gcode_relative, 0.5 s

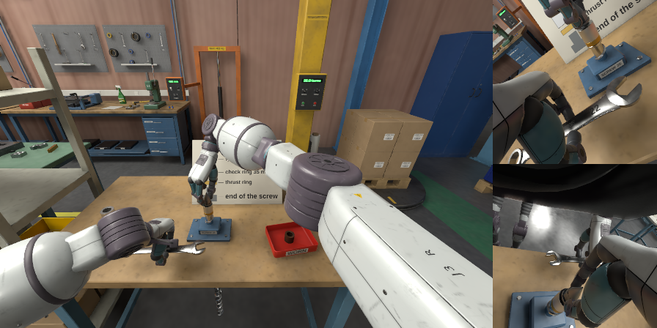R 746 237 161, 0 0 -100, -92 38 0, 7, tips 22 39 152, 24 77 154, 9 55 79. L 592 327 52, 1 6 -100, -98 -20 -2, 7, tips 25 -39 133, 26 -77 135, 9 -55 79. Base. Camera 214 14 593, 88 13 -47, 14 -99 0

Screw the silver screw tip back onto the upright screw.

T1 G91 G1 X0.9 Y-0.4 Z2.0 A-0.2 B0.4 C-49.8 S0.0
T1 M100 (thumb) 1.3 13.6 -5.1
T1 M100 (index) 2.3 -12.6 -5.7
T2 G91 G1 X0.0 Y0.0 Z0.0 A0.0 B0.0 C0.0 S0.0
